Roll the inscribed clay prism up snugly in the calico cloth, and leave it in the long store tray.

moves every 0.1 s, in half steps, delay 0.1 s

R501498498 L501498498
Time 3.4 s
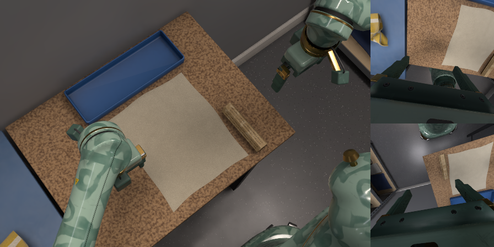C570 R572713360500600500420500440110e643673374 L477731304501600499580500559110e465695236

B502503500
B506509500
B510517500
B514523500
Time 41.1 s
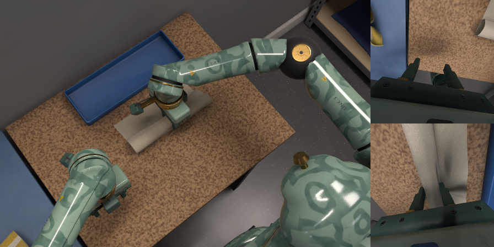C570 R506777354517596479441527576036e568708362 L472753295505600493579500561061e445705232

R500500497470502479516
R498498496487500490500
hold
hold
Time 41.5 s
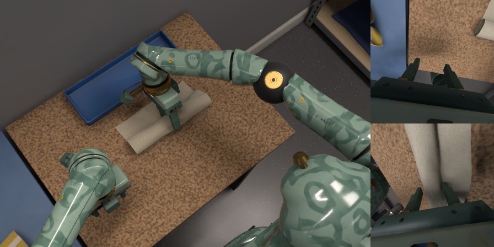C570 R506777354526590466445543572052e560713354 L472753295505600493579500561061e445705232

R502502501509500507500
R502500501525500517500
R502496501537500527500
R501496498547500537500
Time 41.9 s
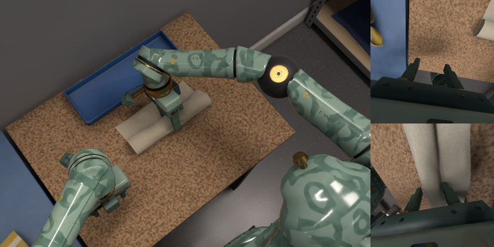C570 R506778354519596477442530576052e568707362 L472753295506600493579500561061e445706231

R500498497553500542500e564464545
R501498496553498542500
R501498496550498540500
R501502496544500535500
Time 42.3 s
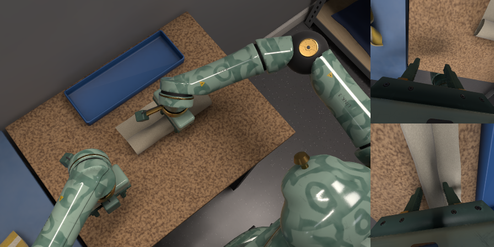C570 R506778354485597520441475576052e578700369 L472753295506600493579500561061e445705231

R500502497531500525478
R500500497516500512500
R501500498
hold
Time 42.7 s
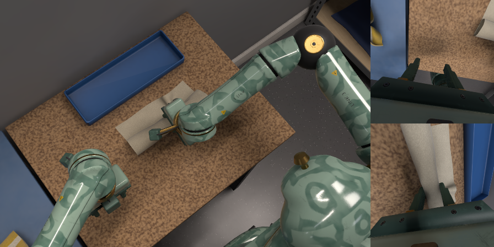C570 R506778354474590534445457572036e578698368 L472753295506600493579500561061e445705231

R503500500492500494500
R503500500478500483492
R502500501464502472500
R502498501453502463500
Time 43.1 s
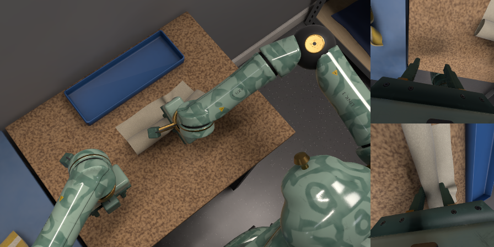C570 R506778354482595524442470575036e578699369 L472753295506600493579500561061e445705231

R502498501445502460500
R500498500444500458500
R501498498448500462500
R500500497456500468500
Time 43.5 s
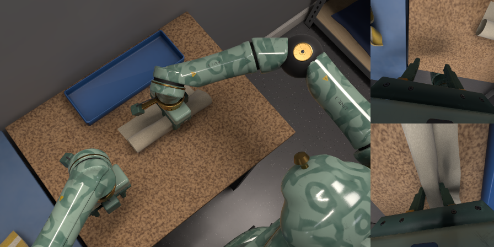C570 R506778354516597480442526577036e568706362 L472753295505600493579500561061e445705232

R498498499469500478500
R498496499486500489500
hold
R502498501
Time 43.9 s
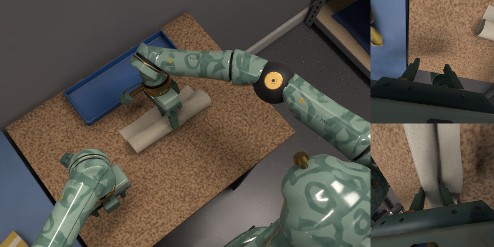C570 R506778354526590466445543572036e560712354 L472753295506600493579500561061e445705231

hold
hold
R502498501500500500516
R502498501503500502500
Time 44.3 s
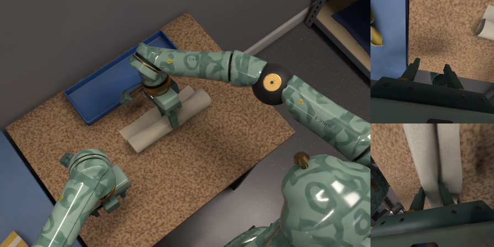C570 R506778354526591467445542572044e560712354 L472753295506600493579500561061e445705231

R503498500514498511500
R503498500528498522500
R502496501542500533500
R501496498552500541500
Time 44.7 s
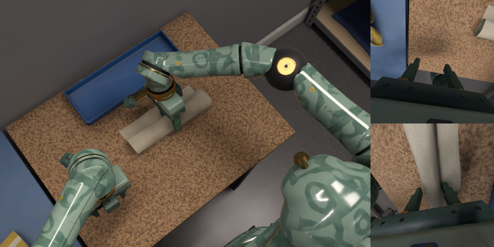C570 R506778355508599491439512579052e570704363 L472753295506600493579500561061e445705231

R501496496553500542500e551464535
R499498494553500542500
R499500494549500538500
R501502496538500530478
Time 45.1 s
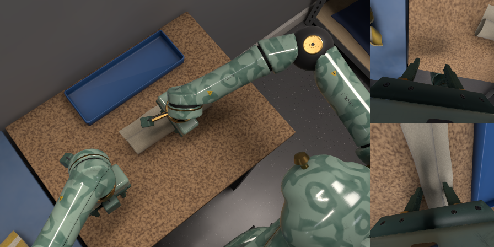C570 R506778354479594527443466574052e578697368 L472753295506600493579500561061e445705231

R501502496522500517500
hold
R501500498502500501500
R500500500498500499500
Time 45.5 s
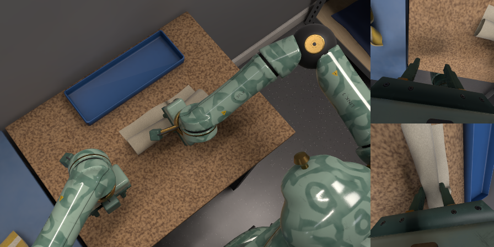C570 R506778354474591534445458572036e578696368 L472753295506600493579500561061e445705232

R502500501486500489492
R502498501472502478500
R502498501458502467500
R502498501450500460500
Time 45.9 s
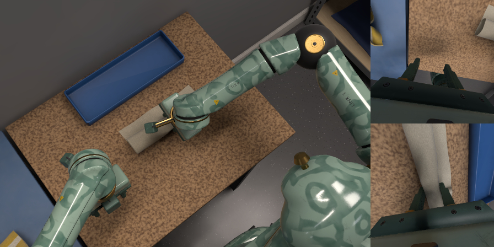C570 R506778354493599511440487579036e577698368 L472753295505600493579500561061e445705231

R500498500445500460500
R500500500445500460500
R501500498452500465500
R501502498461500472516
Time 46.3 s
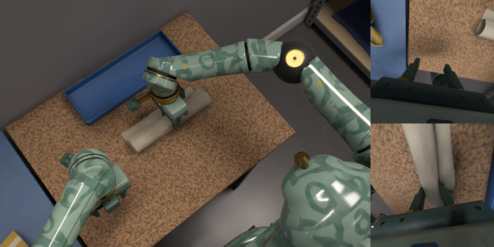C570 R506777354519595476442530576036e566706360 L472753295505600493579500561061e445705232

R501500498478500483500
R500498500492500494500
hold
R502500501
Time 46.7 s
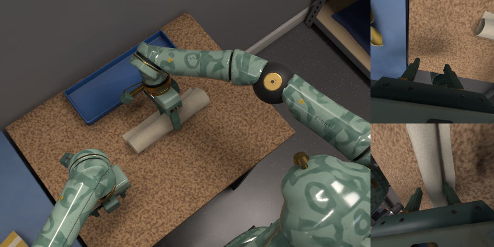C570 R506777354526590466445543572052e560711354 L472753295505600493579500561061e445705232

R502502501514500508500
R500500500528500519500
R500496500542500531500
R500494500552500538500
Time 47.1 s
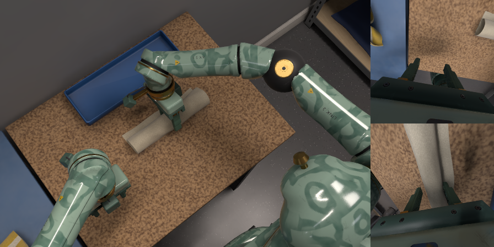C570 R506778355514598484441521578052e569704362 L472753295506600493579500561061e445705231

R500496497555500543500
R501498496555498543500e540460521
R502500494549498538500
R501502496541500532478
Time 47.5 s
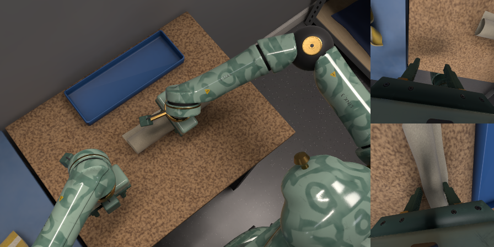C570 R506778355483596523441472576052e577695367 L472753295506600493579500561061e445705231

R500502497524500521500
R500500497510500510500
R501502498
R501502498500502497492
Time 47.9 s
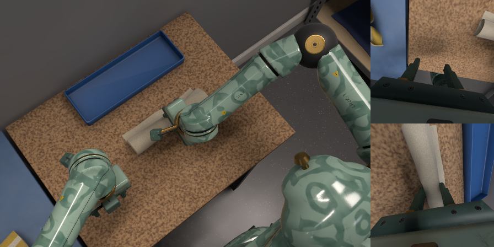C570 R506778354473590534445457571036e577693367 L472753295506600493579500561061e445705231

R503502500489502489500
R502500501473500479500
R503500502459500468500
R503500502450502460500
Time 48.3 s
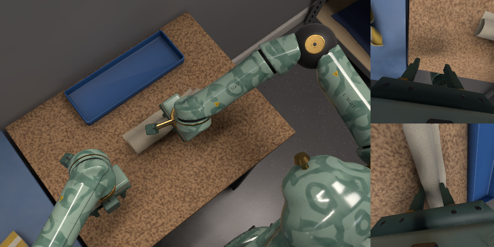C570 R506777355491599514440484578036e577695367 L472753295505600493579500561061e445705231

R501500498444502458500
R501502498442500457500
R501502498448500462500
R500502497458502469500
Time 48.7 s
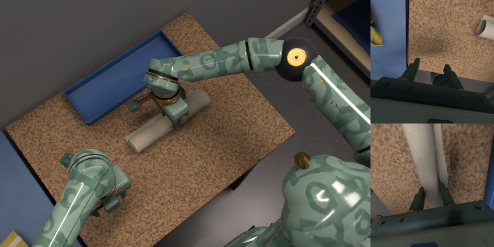C570 R506777355518596479442528576036e567705360 L472753295505600493579500561061e445705231

R499500494472500481500
R499500494486500492500
hold
hold
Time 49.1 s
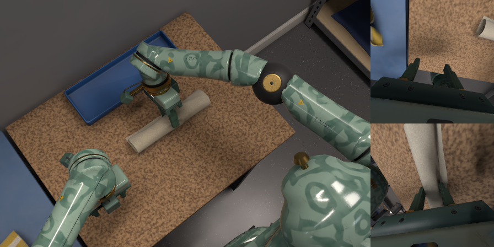C570 R506777354526591466445542572036e560711353 L472753295505600493579500561061e445705231

R501500498500500500516
hold
hold
R503498500509500507500
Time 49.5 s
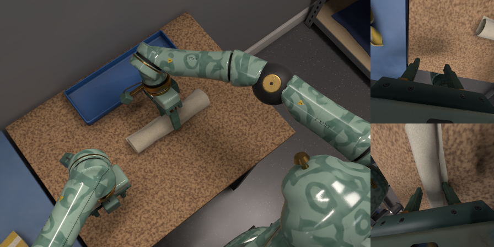C570 R506778354526591466445542572052e560711353 L472753295506600493579500561061e445705231

R501498498525500517500
R501496498539500528500
R500496500547500537500
R500496497553500542500
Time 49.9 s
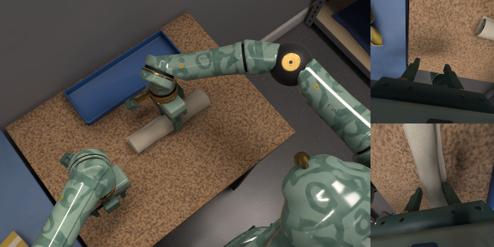C570 R506778355504600497439505579052e571700364 L472753295506600493579500561061e445705231

R499498494555500543500
R499500494550498540500e522464507
R501502496542498533500
R501502496530500523478
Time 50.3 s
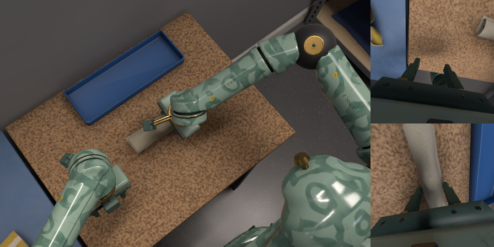C570 R506778354479594528442465574052e577692366 L472753295506600493579500561061e445705231

hold
R501500498503502502500
hold
R503500500492500494500
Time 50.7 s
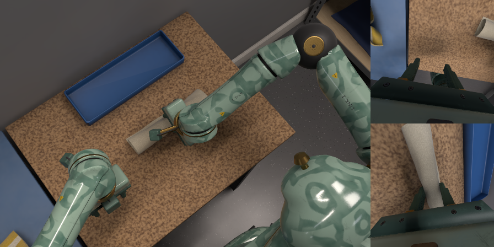C570 R506778354474590534445457572036e576691365 L472753295506600493579500561061e445705231

R502500501476500481492
R502498501462500470500
R502498501451500462500
R502498501445502460500
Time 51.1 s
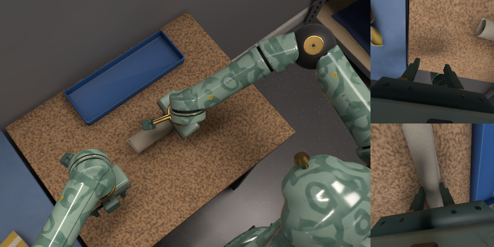C570 R506777355494599510439488579036e575695366 L472753295505600493579500561061e445705231

R500500500444502458500
R501502498448500462500
R501502498456498468500
R501500498470500477516
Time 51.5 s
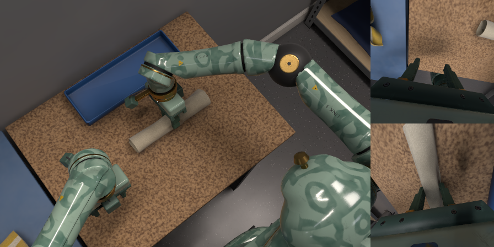C570 R506777354523592469444539573042e564707358 L472753295505600493579500561061e445705232

R500500497486500489500
hold
hold
R502500501509500505500
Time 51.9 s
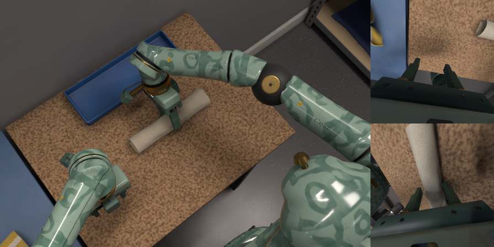C570 R506777354526590466445543572052e560711353 L472753295505600493579500561061e445705231

R502500501523500516500
R502498501536500526500
R501496498548500535500
R500496497553500542500
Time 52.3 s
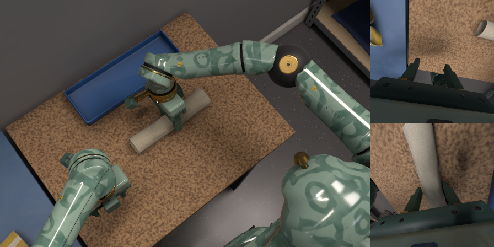C570 R506778355506600495440507579052e570700363 L472753295506600493579500561061e445705231

R501496496555498543500
R501500496552498541500
R501502496544500535500
R501500496532500528478
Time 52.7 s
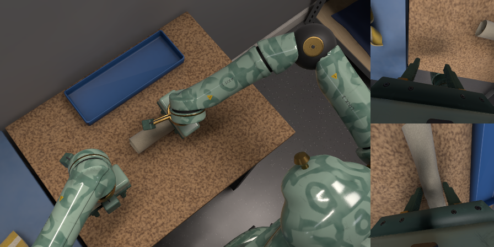C570 R506778354478593530443463573052e575689364 L472753295506600493579500561061e445705231

R500500497
R501500498505500504500
hold
R501500498494502495500
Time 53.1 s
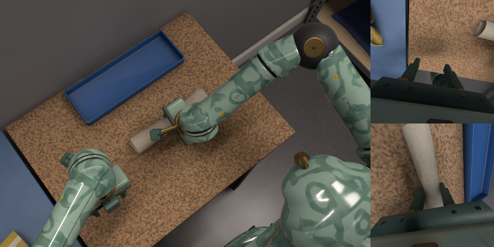C570 R506778354474590534444457571036e575687363 L472753295506600493579500561061e445705231

R503500500480502484492
R502498501465500473500
R502498501454500464500
R502498501448502459500
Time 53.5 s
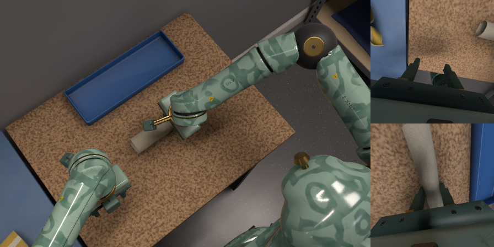C570 R506777355496600507439492579036e575692365 L472753295505600493579500561061e445705231

R500500500444500458500
R501502498447500461500
R501502498455500467500
R501502498467500474500
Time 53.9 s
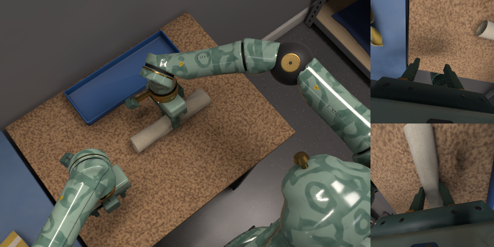C570 R506777355522593470443537574036e564705358 L472753295505600493579500561061e445705232

R500500497483500486500
hold
hold
hold
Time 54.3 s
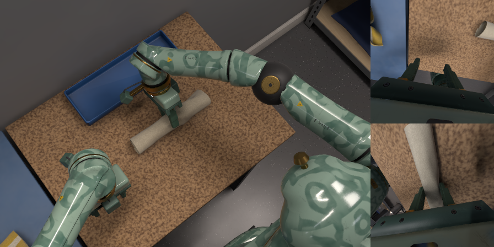C570 R506777354526591467445542572036e560710353 L472753295506600493579500561061e445705231

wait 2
R503500500
hold
R503498500
hold
